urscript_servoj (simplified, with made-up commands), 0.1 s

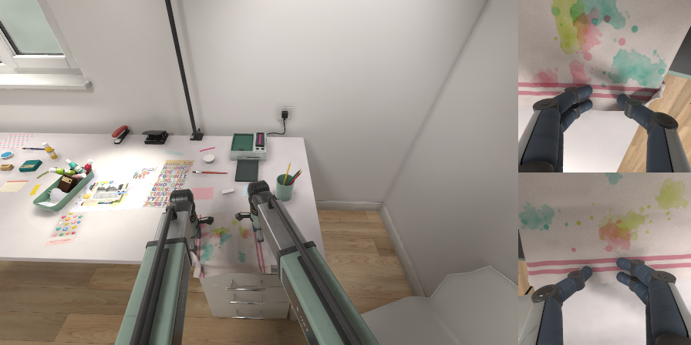R joints -20 80 158 0 -79 10, 587 20 757, 0 0 -100, 99 16 0, 34, tips 0 -26 146, 12 25 147, -12 25 147. L joints 10 78 91 0 -78 0, 544 260 757, 1 1 -100, -99 -17 -1, 34, tips 0 26 145, 12 -25 147, -12 -25 147. Torso joints 597. Camera 43 3 1574, 74 2 -67, 3 -100 0
right: servoj([-0.3408, 1.3883, 0.158, -0.0003, -1.3852, 0.1758])
right: rq_move(186)
right: set_thumb([0.000, -0.026, 0.146])
right: set_index([0.012, 0.025, 0.147])
right: set_middle([-0.012, 0.025, 0.147])
left: servoj([0.1769, 1.3638, 0.091, -0.0043, -1.3545, -0.0065])
left: rq_move(186)
left: set_thumb([0.000, 0.026, 0.145])
left: set_index([0.012, -0.025, 0.147])
left: set_middle([-0.012, -0.025, 0.147])
set_torso([0.597])

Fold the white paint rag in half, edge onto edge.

right: servoj([-0.3404, 1.3830, 0.159, 0.0007, -1.3811, 0.1752])
right: set_thumb([0.000, -0.027, 0.145])
left: servoj([0.1772, 1.3577, 0.092, -0.0042, -1.3475, -0.0065])
left: rq_move(187)
left: set_index([0.012, -0.026, 0.147])
